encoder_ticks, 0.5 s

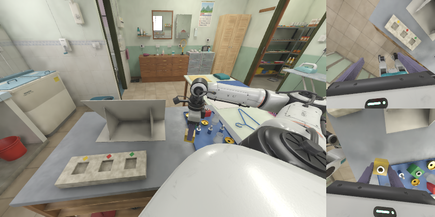R joints 103 109 -102 128 -93 94 -4, 258 -462 108, 0 0 -100, 39 -92 0, 50. L joints 141 23 -111 83 -45 98 -126, 426 112 391, 0 0 -100, 0 -100 0, 128. Torso joints 368. Base. Head -52 34. Camera 125 -69 536, 51 -65 -57, -78 -62 0
3224,3291,892,3504,992,3115,2007,50,3647,2306,783,2989,1536,3162,619,128,368,0,0,2048,1461,2440

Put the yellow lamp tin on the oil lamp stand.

3189,3025,897,3527,1027,3058,2233,40,3647,2306,783,2989,1536,3162,618,128,368,0,0,2048,1462,2440
